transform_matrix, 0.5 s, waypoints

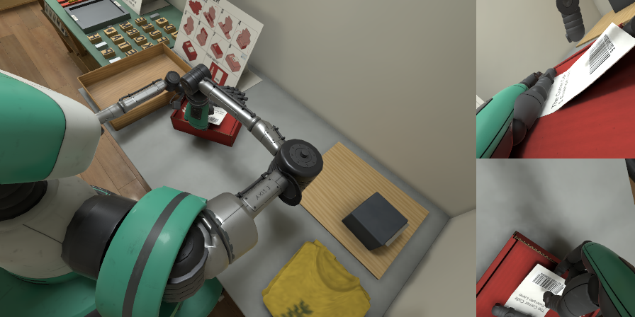R 520 -81 100, 71 2 -71, -71 10 -70, 10, tips 15 31 124, 15 68 125, 6 44 72, -10 41 64, -22 40 58. L 635 -86 11, 12 -43 -89, -27 85 -45, 30, tips 56 -104 74, 26 -144 97, 5 -153 102, -18 -145 97, -40 -123 85. Base. Camera 14 -312 734, 51 12 -85, 30 -95 4
right matrix: -0.054 -0.706 0.706 0.520 -0.995 0.099 0.023 -0.081 -0.086 -0.701 -0.708 0.100; gripper: 0.010; thumb: 0.015 0.031 0.124; index: 0.015 0.068 0.125; middle: 0.006 0.044 0.072; ring: -0.010 0.041 0.064; little: -0.022 0.040 0.058
left matrix: -0.956 -0.269 0.119 0.635 -0.294 0.854 -0.430 -0.086 0.014 -0.446 -0.895 0.011; gripper: 0.030; thumb: 0.056 -0.104 0.074; index: 0.026 -0.144 0.097; middle: 0.005 -0.153 0.102; ring: -0.018 -0.145 0.097; little: -0.040 -0.123 0.085
base: 0.000 0.000 0.000

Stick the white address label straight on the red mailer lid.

right matrix: -0.054 -0.706 0.706 0.490 -0.995 0.098 0.023 -0.091 -0.085 -0.701 -0.708 0.114; gripper: 0.008; thumb: 0.016 0.031 0.124; index: 0.015 0.063 0.126; middle: 0.006 0.044 0.073; ring: -0.010 0.040 0.066; little: -0.021 0.039 0.059
left matrix: -0.955 -0.268 0.129 0.635 -0.297 0.859 -0.417 -0.085 0.001 -0.437 -0.900 -0.002; gripper: 0.031; thumb: 0.056 -0.102 0.077; little: -0.040 -0.122 0.085
